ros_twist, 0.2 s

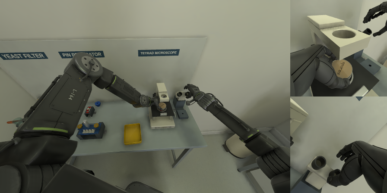R 713 -84 190, 53 22 -82, 76 31 57, 52, tips 12 7 104, 18 71 106, 3 72 105, -10 73 102, -23 74 92. L 592 61 131, 11 -66 -74, -99 -13 -3, 34, tips 13 -10 104, 13 -76 106, 5 -38 53, -9 -35 47, -18 -35 43. Base. Camera 134 26 637, 69 23 -69, 32 -95 0

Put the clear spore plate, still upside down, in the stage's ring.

right_twist: {linear: {x: 0.000, y: 0.000, z: 0.000}, angular: {x: 0.00, y: 0.00, z: 0.00}}
right_gripper: {position: 0.052}
right_thumb: {thumb_x: 0.000, thumb_y: 0.000, thumb_z: 0.000}
right_index: {index_x: 0.000, index_y: 0.000, index_z: 0.000}
right_middle: {middle_x: 0.000, middle_y: 0.000, middle_z: 0.000}
right_ring: {ring_x: 0.000, ring_y: 0.000, ring_z: 0.000}
right_little: {little_x: 0.000, little_y: 0.000, little_z: 0.000}
left_twist: {linear: {x: -0.002, y: -0.002, z: -0.002}, angular: {x: 0.03, y: -0.01, z: -0.30}}
left_gripper: {position: 0.019}
left_thumb: {thumb_x: 0.000, thumb_y: 0.000, thumb_z: 0.000}
left_index: {index_x: 0.000, index_y: 0.000, index_z: 0.000}
left_middle: {middle_x: 0.000, middle_y: 0.000, middle_z: 0.000}
left_ring: {ring_x: 0.000, ring_y: 0.000, ring_z: 0.000}
left_little: {little_x: 0.000, little_y: 0.000, little_z: 0.000}
cmd_vel: {linear: {x: 0.000, y: 0.000}, angular: {z: 0.00}}
